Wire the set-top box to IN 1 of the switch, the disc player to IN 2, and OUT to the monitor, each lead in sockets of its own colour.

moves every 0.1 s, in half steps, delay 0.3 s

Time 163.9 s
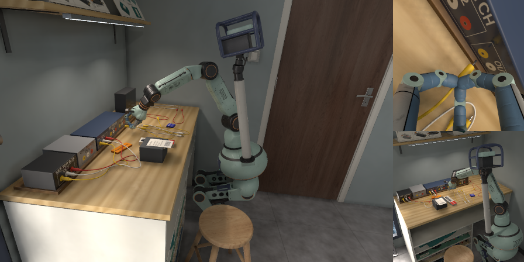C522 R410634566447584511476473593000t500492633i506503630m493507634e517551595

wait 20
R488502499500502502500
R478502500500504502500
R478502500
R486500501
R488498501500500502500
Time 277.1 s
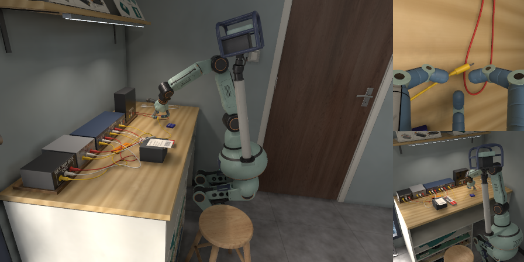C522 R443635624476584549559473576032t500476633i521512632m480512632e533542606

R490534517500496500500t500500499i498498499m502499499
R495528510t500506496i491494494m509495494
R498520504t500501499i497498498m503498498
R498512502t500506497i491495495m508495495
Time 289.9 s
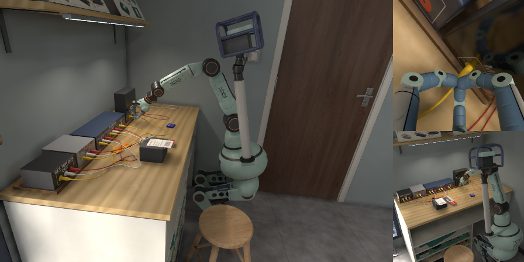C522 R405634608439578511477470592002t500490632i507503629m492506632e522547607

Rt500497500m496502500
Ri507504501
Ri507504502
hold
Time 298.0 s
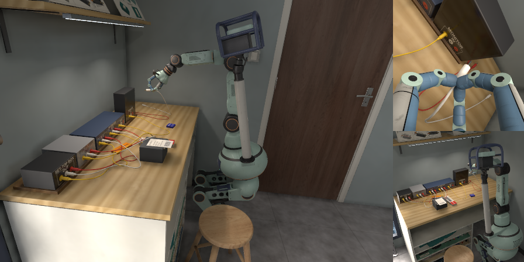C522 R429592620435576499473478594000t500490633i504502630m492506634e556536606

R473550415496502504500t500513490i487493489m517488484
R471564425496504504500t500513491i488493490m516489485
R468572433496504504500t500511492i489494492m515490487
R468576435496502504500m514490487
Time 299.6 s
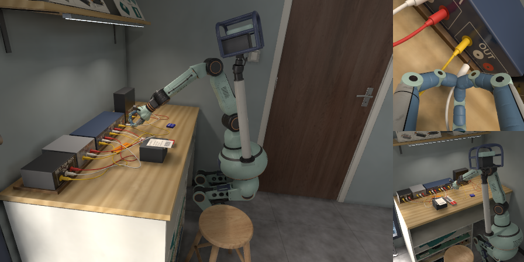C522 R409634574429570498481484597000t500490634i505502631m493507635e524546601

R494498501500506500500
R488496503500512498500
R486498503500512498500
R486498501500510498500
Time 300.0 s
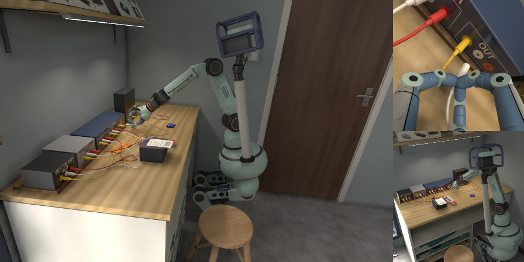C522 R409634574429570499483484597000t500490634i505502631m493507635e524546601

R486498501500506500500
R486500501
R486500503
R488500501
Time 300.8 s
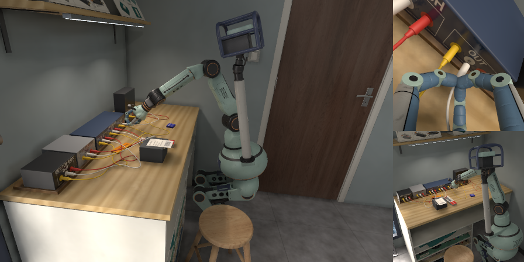C522 R404633575430571504490484598000t500490634i505502631m493507635e520548599

R496500500500502500500
R484502499500504502500
R474502500500506504500
R478502500500506502500
R488502501
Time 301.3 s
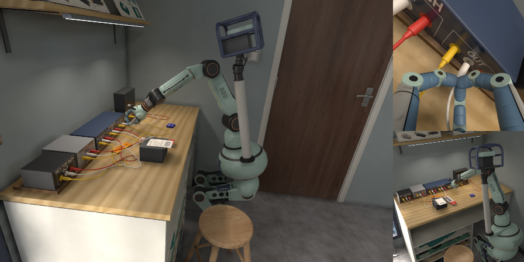C522 R402633575430571505491484598000t500490634i504502631m493507635e519549599

R496500500
R502500498
hold
R502500500t500514490i486492488m518487483
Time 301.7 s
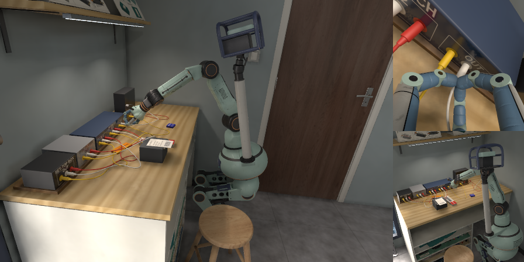C522 R401633575429570507494484599000t500490634i504502631m493507635e518550598

Rt500511492i489494491m515489486
hold
hold
Rt500505494i495497494m508493490
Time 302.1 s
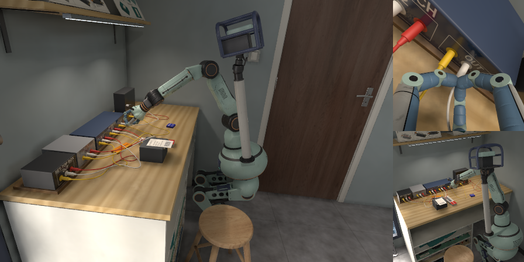C522 R401633575429570507494484599000t500491634i504502632m493507635e518549598

R498500500t500494498i507504499m496500495
Rt500486499i515509501m487505498
Rt500485500i515510502m485506499
R502490500t500486501i511507502
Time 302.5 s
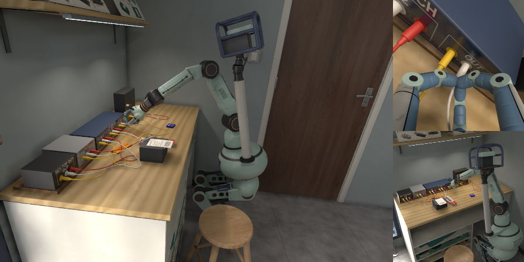C522 R401633575429570507494484599001t500490633i505502631m493507634e518550598

R506482505t500491501m495502500
R517478514502502500500
R526478526502504498500t500501500
R536484551502510496500t500504500
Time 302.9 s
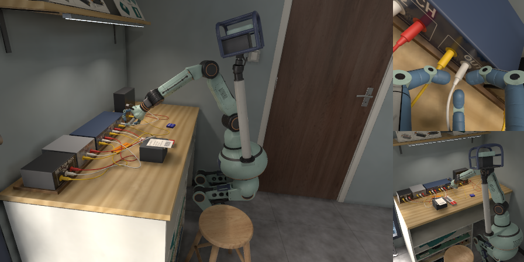C522 R402632575429570507494484599032t500475632i519511632m479512632e520549599

R537492576503514494500
R524498591503516494500
R509500599503516494500
R503500603503516492500
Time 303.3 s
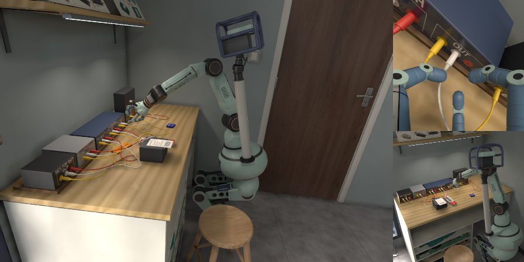C522 R408628584431571512499483598033t500475632i520512632m479512632e527545603

R503500605505516492500
R503498605505518494500
R503498605503518494500
R503500605503516492500
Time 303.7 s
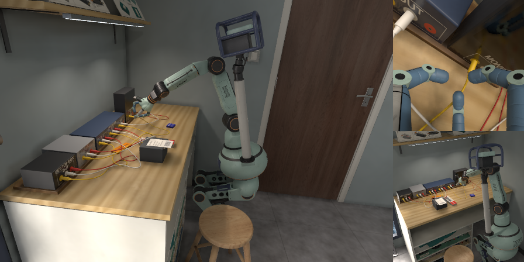C522 R411628606436574521509481598032t500476633i521512632m479512632e528544606

R503500603503516492500
R501500604503518494500
R501500604503518494500
R503500603503516492500
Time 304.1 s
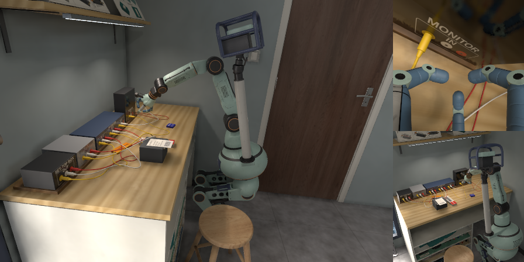C522 R412628630443577529520479596032t500476633i521512632m479512632e527545609

R503498605503516494500
R503498605503518494500
R501500604501518494500
R499504604501516492500
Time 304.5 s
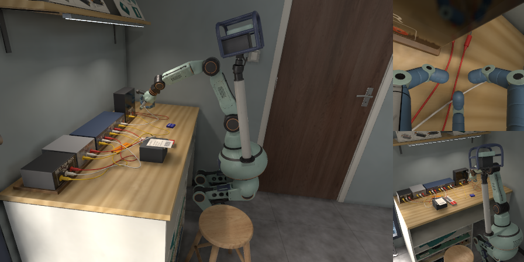C522 R412628653451579537531476592032t500476633i521512632m479512632e522548613

R495506600503516492500
R482518587503516494500
R470530568500516496500
R468532547500512496500
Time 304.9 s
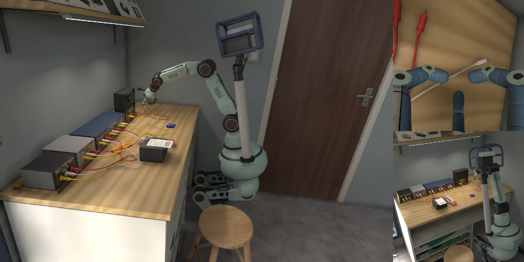C522 R413628676461582542541474588032t500476633i521512632m479512632e514553620

R475524530502506498500
R489512513502504500500
R496504504500502500500
hold
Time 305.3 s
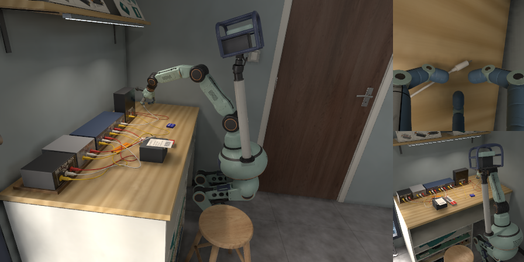C522 R407634689468583546548473583032t500476633i521512632m479512632e504563627

R500500500
R500502500t500504500i496497500m504498500
R495514506
R493530509t500504500i496498500m504498500
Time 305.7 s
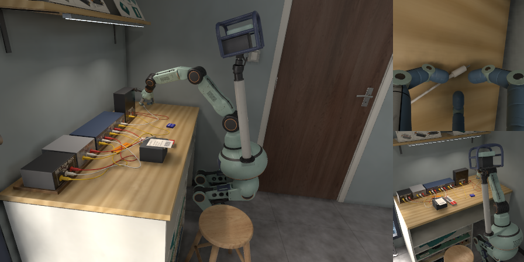C522 R406635691469583546549472583032t500476633i521512632m479512632e503564627

R493534509t500503500i496498500m504498500
R495528506502502500500t500503500i496498500m504498500
R498518502t500503500i496498500m504498500
R500510500t500504500i496497500m504498500
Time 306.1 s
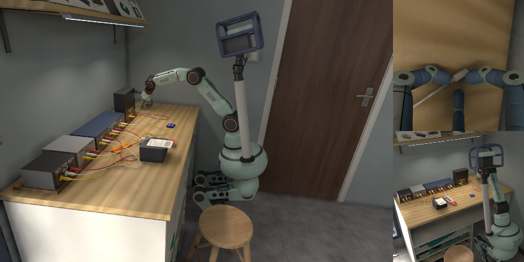C522 R405640692469583546549472583022t500481633i516509633m483510632e501566628

R502506500t500504500i496497500m504498500
Rt500504500i496497500m504498500
Rt500504500i495498500m504497500
Rt500504500i500501500m499500500
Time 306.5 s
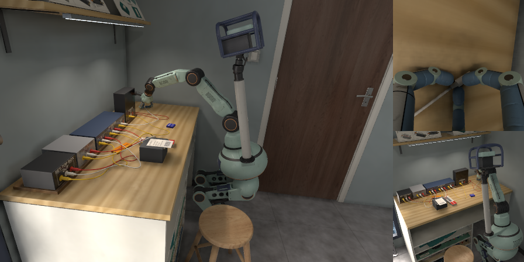C522 R405643692469583547550472582012t500485632i512506633m488507632e500567629

Rt500504500i501501500
R500504500t500502498i497498498m505497497
R500494500t500502498i495496498m506496497
R500482500i494496497m507496496
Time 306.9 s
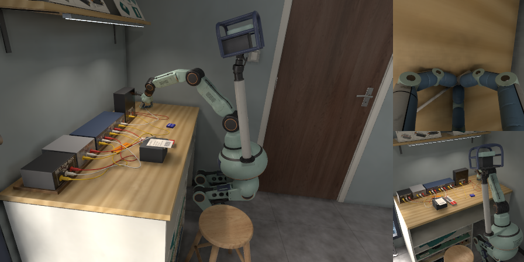C522 R405643692469583547550472582008t500489633i510506632m488507633e501567629

R500470500t500503497m506496496
R500466500t500504497i495497498m507496496
R500468500t500505497i496498498m507495495
R500474500
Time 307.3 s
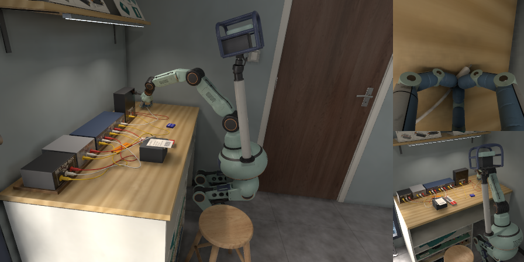C522 R405639692469583547550472582002t500489632i506503630m491506632e501566628

R500484502t500506496i495497497m508494494
Rt500507496i494497496m509494493
hold
Rt500508495i493496496m511493492
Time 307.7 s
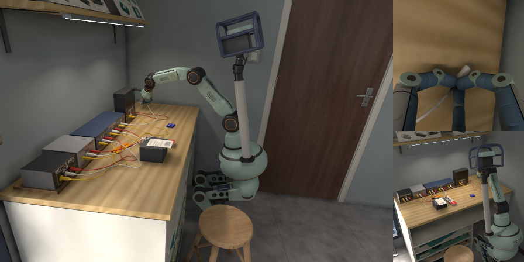C522 R405634692469583547550472582001t500489632i505503630m491506632e502565628

R500498496t500509494i492496495m512492491
R509486485500496500500i492495494m513492490
R521470472500492502500t500510493i491495493m513491489
R532450455500488504500
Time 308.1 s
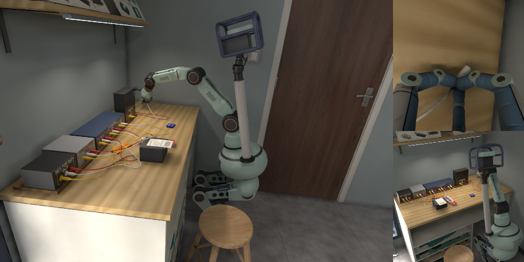C522 R405634692469583547550472582001t500490633i504502630m492506633e502565628

R539438441499484506500
R544432434499482506500
R546430434500482504500t500511492i490494492m514491488
R544430434498482504500t500512491i488494490m516490486
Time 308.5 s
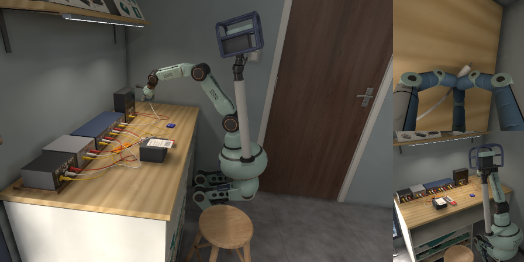C522 R411624683463581544543473586001t500490633i504502630m492506633e513554622

R544430432498482504500t500513490i487493489m517489484
R546430432497482506500t500514490m518489484
R544432430497482506500i486492488
R539442421498480504500
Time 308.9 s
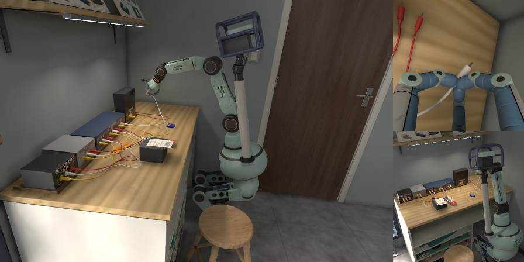C522 R421608668453580538532475591001t500490633i504502630m492506633e530543613

R532458411498478504500
R521478401497480506500
R509496394497480506500
R502510394495480506500t500514489m519488483
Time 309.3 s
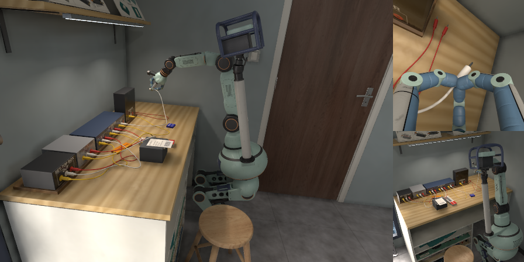C522 R430595647444577529517477596001t500490633i504502630m492506634e547538607

R497520395495480506500
R489536403495480506500
R479552416495478506500
R465572447495478506500
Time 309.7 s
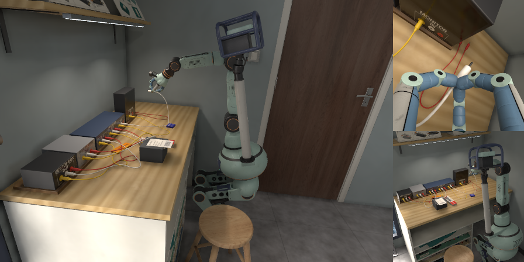C522 R430597627437575520506479598000t500490633i504502630m492506634e555537607

R456588480495478506500
R450598502494478503500
R451594512496482504500
R456582516497486506500
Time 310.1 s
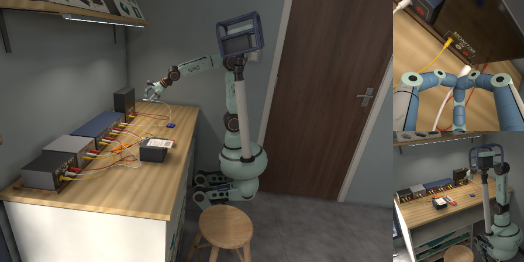C522 R423611614432573507490481598000t500490633i504502630m492506634e548538608

R465568515498488504500
R475548510498492502500
R484532505500494502500t500511492i490494492m515490487
R494516501m514491488
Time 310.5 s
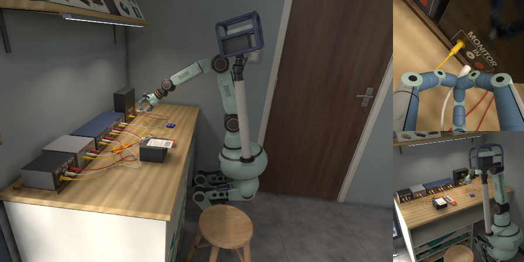C522 R414629616430571497479484596000t500490633i504502630m492506634e533542609

hold
R500500500
hold
R498500500
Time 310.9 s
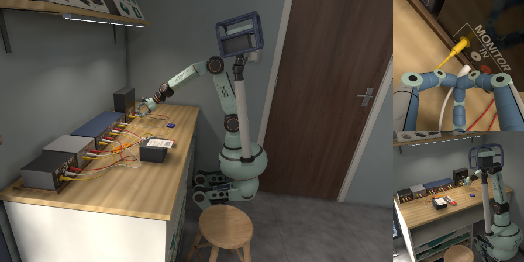C522 R412634616429571495477484596000t500490633i504502630m492506634e529544610

R490498497498504498500
R484498497496508498500
R482498496
R486498499500502500500
R488500501
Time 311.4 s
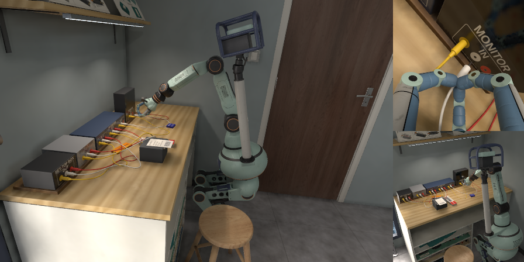C522 R410633616430571496479485597000t500490633i504502630m492506634e528544610

R488500501
R492500501
Rt500512491i489493491m516490486
Rt500513490i487493489m517489484
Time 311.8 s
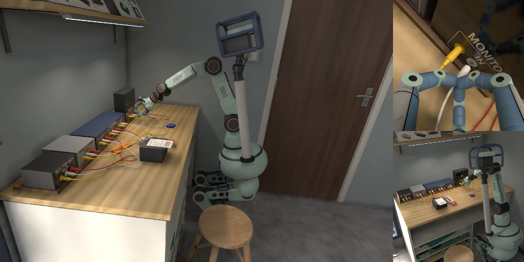C522 R407633616430572497480485597000t500490633i504502630m492506634e526545610

Rt500515488i486492487m519488482
R496500502
R486502503500498500500
R478502504500496502500
R480502504
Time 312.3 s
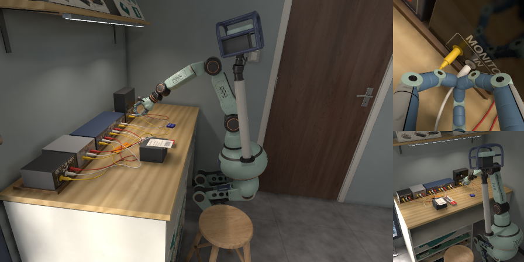C522 R407633616430571497480485597000t500490633i504502630m492506634e526545610

hold
R498500500
R504500500
R504500500
